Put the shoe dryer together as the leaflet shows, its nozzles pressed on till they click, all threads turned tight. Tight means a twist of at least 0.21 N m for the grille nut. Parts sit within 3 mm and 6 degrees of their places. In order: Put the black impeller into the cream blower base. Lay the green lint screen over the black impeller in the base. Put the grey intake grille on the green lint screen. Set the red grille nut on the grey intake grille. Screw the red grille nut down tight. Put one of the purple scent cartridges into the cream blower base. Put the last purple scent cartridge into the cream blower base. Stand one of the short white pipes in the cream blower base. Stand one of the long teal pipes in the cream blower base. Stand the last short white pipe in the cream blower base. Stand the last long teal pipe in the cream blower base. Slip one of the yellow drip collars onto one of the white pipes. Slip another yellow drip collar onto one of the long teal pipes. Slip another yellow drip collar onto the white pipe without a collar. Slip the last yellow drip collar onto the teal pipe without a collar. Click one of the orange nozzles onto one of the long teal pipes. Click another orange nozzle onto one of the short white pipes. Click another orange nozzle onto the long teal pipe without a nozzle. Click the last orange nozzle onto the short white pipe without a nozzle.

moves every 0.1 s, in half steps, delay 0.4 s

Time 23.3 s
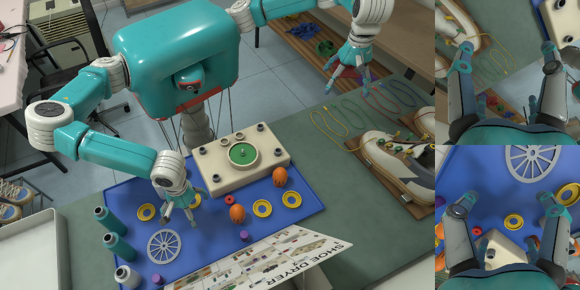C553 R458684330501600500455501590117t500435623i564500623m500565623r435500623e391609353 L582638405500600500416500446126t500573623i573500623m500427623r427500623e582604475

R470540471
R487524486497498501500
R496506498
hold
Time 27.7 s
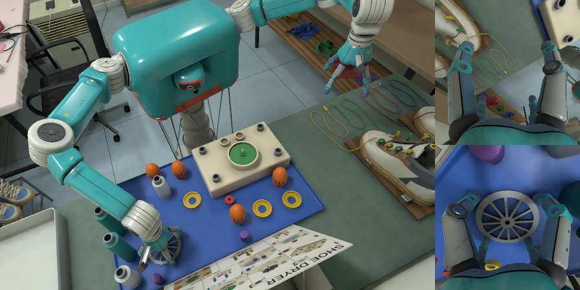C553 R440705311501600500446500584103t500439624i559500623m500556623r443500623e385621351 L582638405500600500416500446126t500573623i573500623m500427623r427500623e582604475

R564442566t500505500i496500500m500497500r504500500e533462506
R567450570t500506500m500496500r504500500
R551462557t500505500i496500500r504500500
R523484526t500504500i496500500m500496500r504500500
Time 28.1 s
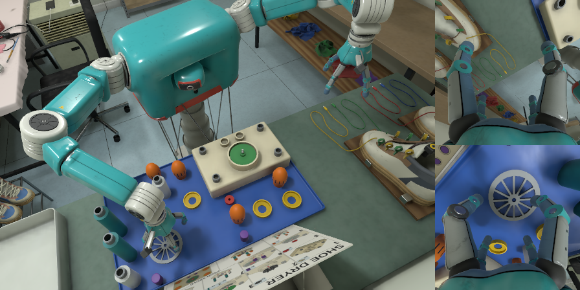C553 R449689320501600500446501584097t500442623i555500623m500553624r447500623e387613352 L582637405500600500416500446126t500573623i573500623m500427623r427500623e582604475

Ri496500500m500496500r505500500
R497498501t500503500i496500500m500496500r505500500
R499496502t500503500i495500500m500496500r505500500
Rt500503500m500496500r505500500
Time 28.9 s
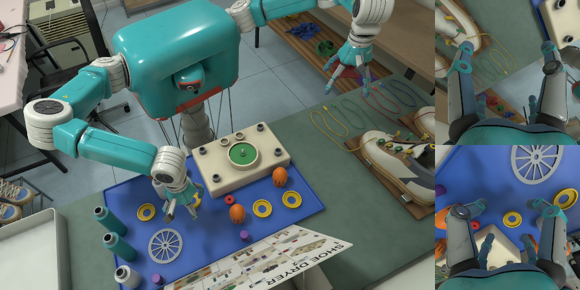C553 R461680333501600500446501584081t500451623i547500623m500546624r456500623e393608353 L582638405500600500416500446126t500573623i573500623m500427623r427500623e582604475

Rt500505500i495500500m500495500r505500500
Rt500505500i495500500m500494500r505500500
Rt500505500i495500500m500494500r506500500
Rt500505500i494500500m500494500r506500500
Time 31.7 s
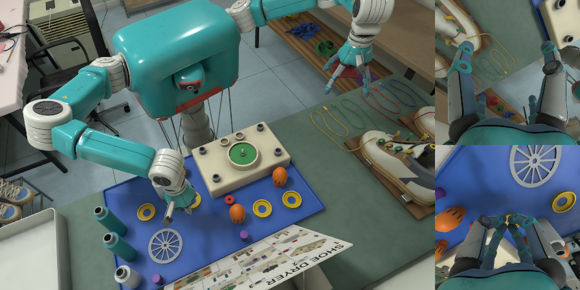C553 R459682330501600500446501584013t500485624i513500623m500512624r488500623e391609353 L582638405500600500416500446126t500573623i573500623m500427623r427500623e582604475

R466552466i520500499m500520499
R483544484497500501500t500491499i511500499
R493520496r496500499
R497502501
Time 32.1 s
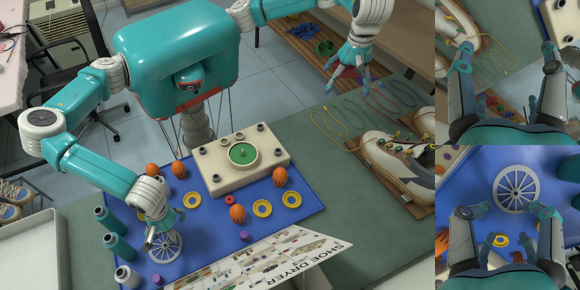C553 R446689317501600500446500584079t500452624i545500624m500545624r455500624e385614352 L582637405500600500416500446126t500573623i573500623m500427623r427500623e582604475

hold
hold
R502514501
R502530501
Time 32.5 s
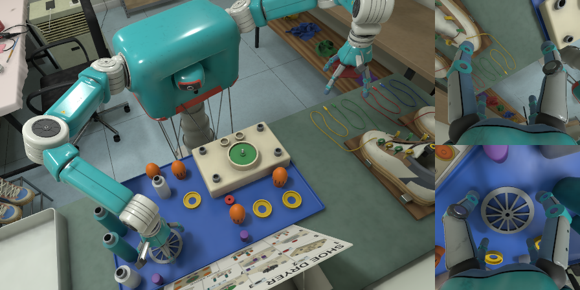C553 R441698312501600499446501584115t500435623i564500623m500564623r436500624e384619351 L582638405500600500416500446126t500573623i573500623m500427623r427500623e582604475

R500534500502500501500
R497526501
R499512502
hold
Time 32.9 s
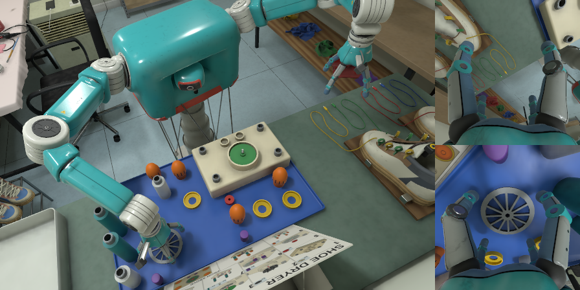C553 R441701312501600499446501584116t500435623i564500623m500565623r435500623e385621351 L582637405500600500416500446126t500573623i573500623m500427623r427500623e582604475

hold
hold
Rt500506500i495500500m500494500r505500500
hold
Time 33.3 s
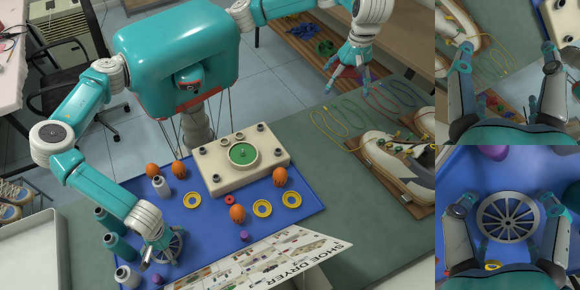C553 R441705312501600500446501584116t500435623i565500623m500565623r435500623e386623350 L582637405500600499416500446126t500573623i573500623m500427623r427500623e582604475

Ri494500500m500494500r506500500
R498504504500500500500i493500501m500493501r507500501
Rt500503501i493500501m500493501r507500501
Rt500500501i493500501m500493501r507500501
Rt500498501
Rt500498500i493500501m500493501r507500501
hold
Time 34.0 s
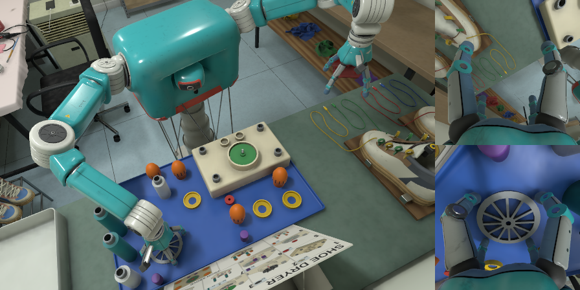C553 R441705311501600500446501584109t500439623i562500622m500561622r438500622e386623350 L582638405500600500416500446126t500573623i573500623m500427623r427500623e582604475

hold
Rr501500500
hold
Rm500494500
Rt500502500i498500501m500498501r503500501
Rt500504500i496500501m500496501r505500501
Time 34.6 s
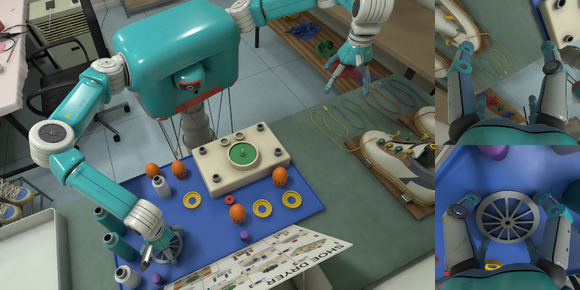C553 R441705312501600500446501584107t500438623i559500623m500558623r441500623e386623350 L582637405500600499416500446126t500573623i573500623m500427623r427500623e582604475

hold
R497500501e502494501
R497494501i495500501
R499484502
R499472502i497500500
R499474502
hold
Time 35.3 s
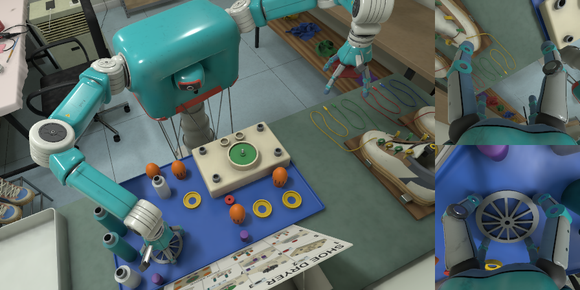C553 R441705312500600500446500584102t500441623i558500623m500557623r442500623e386622350 L582638405500600500416500446126t500573623i573500623m500427623r427500623e582604475

hold
hold
hold
R507484508
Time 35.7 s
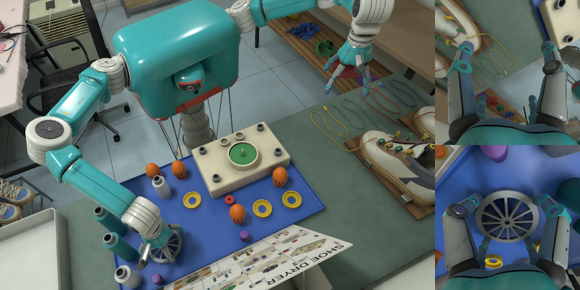C553 R441701312501600500446501584102t500441623i558500623m500556623r443500623e385620351 L582637405500600499416500446126t500573623i573500623m500427623r427500623e582604475

R517468518
R531448535
R546432550
R558432561
R563442568
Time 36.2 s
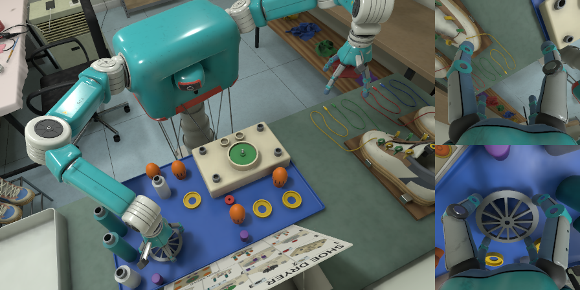C553 R442699313501600500446501584102t500441623i558500623m500556623r443500623e385620351 L582638405500600500416500446126t500573623i573500623m500427623r427500623e582604475

R566450572
R566454572e542468507
R568458573e550468509
R569462575
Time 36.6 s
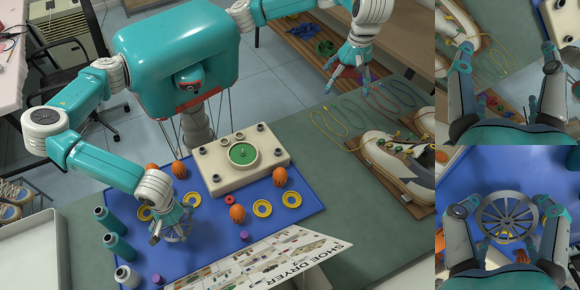C553 R453686324501600500446501584102t500441623i558500623m500556623r443500623e388613352 L582637405500600500416500446126t500573623i573500623m500427623r427500623e582604475

R570468576i497499500
R571468574i497499500r502499500
R571470574r502499500
R572472577r502499500
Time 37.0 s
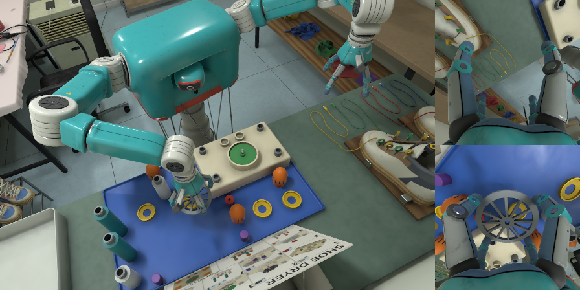C553 R470676342500600500446501584102t500441623i558500623m500556623r443500623e400604354 L582638405500600500416500446126t500573623i573500623m500427623r427500623e582604475

R571478579r503499500
R572484577t500502500i497499501r503499500e574484531
R570496573i497499501r502499500e576494532
R565510569r502499500e571506529
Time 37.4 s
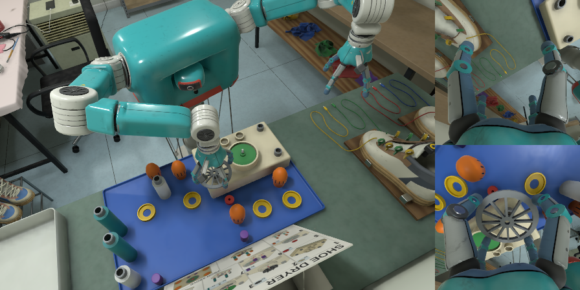C553 R484671357500600500446500584102t500441623i558500623m500556623r443500623e411602356 L582638405500600500416500446126t500573623i573500623m500427623r427500623e582604475

R545528551i496499500r502499500
R525538529499500497500i497499500
R510526512i497499500
Rr503499501
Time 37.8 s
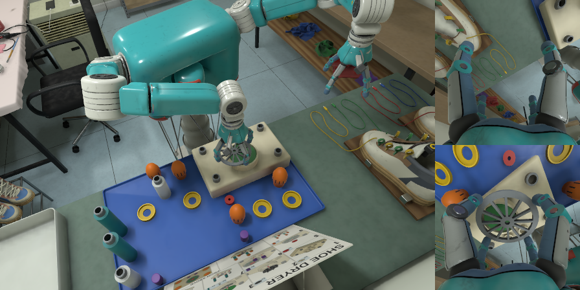C553 R500669373500600500446500584101t500442623i558500623m500556623r443500623e427599363 L582638405500600500416500446126t500573623i573500623m500427623r427500623e582604475

R499498502
hold
hold
R498498504
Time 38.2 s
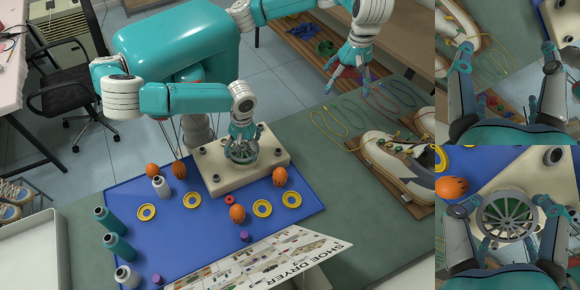C553 R505675379501600500446501584101t500442623i558500623m500557623r443500623e436602365 L582638405500600500416500446126t500573623i573500623m500427623r427500623e582604475

R497504505
R495514504
R496522503
R499514502
hold
R499498502
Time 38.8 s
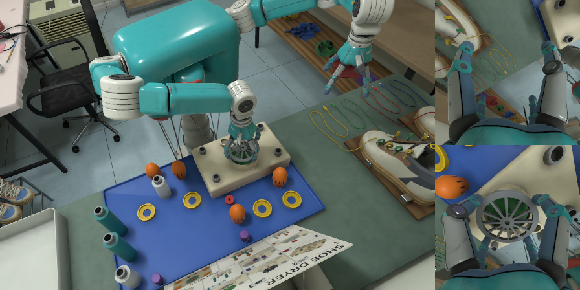C553 R505676379501600500446501584101t500442623i558500623m500557623r443500623e436603365 L582638405500600500416500446126t500573623i573500623m500427623r427500623e582604475

hold
R499500502
R499508502
R499518502
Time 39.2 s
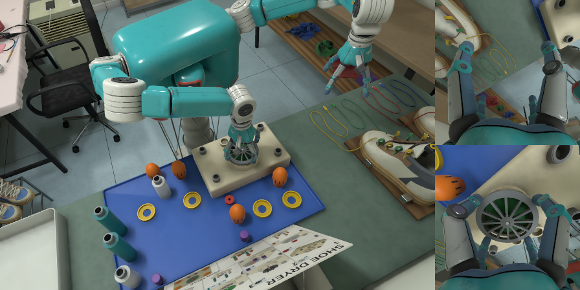C553 R505680380501600500446501584101t500442623i558500623m500557623r443500623e436604365 L582638405500600500416500446126t500573623i573500623m500427623r427500623e582604475

R499514502
hold
hold
Rt500501500m500498500r502500500
Ri499500500m500499500r501500500
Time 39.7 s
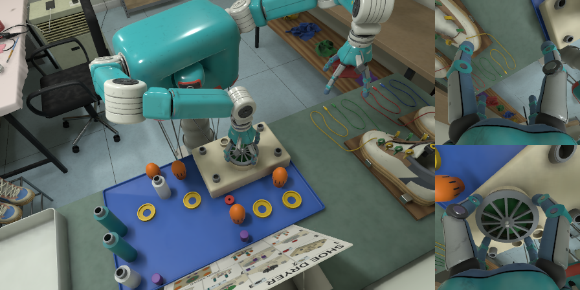C553 R505683380501600500446501584101t500441623i558500623m500556623r443500623e437606364 L582638405500600500416500446126t500573623i573500623m500427623r427500623e582604475

Rt500499500i501500500m500501500r499500500
Rt500498500i502500500m500502500r498500500
Rt500496500i504500500m500504500r496500500
Rm500504500
Rr497500500
Rm500502500
hold
Rt500501500
R497492501
R494470494499500502500
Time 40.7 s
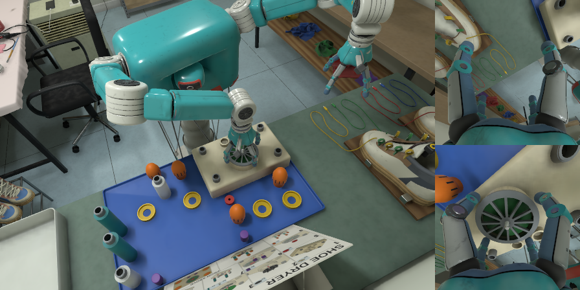C553 R505683380501600500446501584111t500437623i562500623m500561623r438500623e437606364 L582638405500600500416500446126t500573623i573500623m500427623r427500623e582604475

R490446485
R478440465500500504500
R464448444500500509500
R456466429498500512500
R449484421498500512500
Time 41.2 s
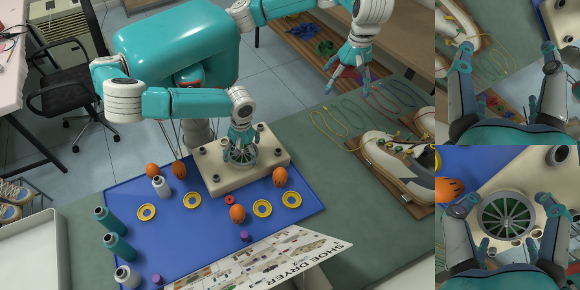C553 R504679378500600499446501584110t500438623i562500623m500562623r438500623e436604364 L582638405500600500416500446126t500573623i573500623m500427623r427500623e582604475

R446498419498500512500
R447508417498500512500
R451524422498500512500
R453538427496500512500
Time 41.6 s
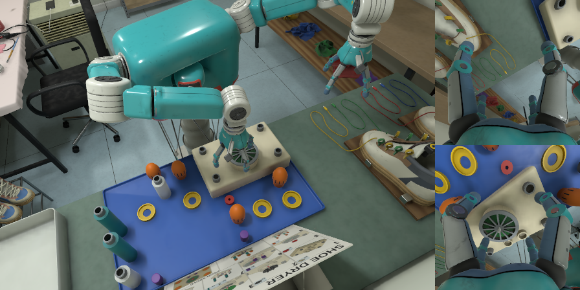C553 R496670365494600498446498584110t500438623i562500623m500562623r438500623e429601363 L582638405500600500416500446126t500573623i573500623m500427623r427500623e582604475

R460556440497500510500
R470570454499500506500
R482570474498500504500
R492558489e509526496
